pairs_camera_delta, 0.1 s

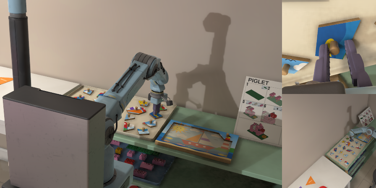R 74 92 1911, -8 92 39, 57 -28 77, 22. Base. Camera 859, 7 -92 -39

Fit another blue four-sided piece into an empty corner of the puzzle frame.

position x=+0 y=+2 z=+1 rotation rx=+0.1 ry=+0.0 rz=+0.0 | base forward=+0 left=+0 turn_left=+0.0
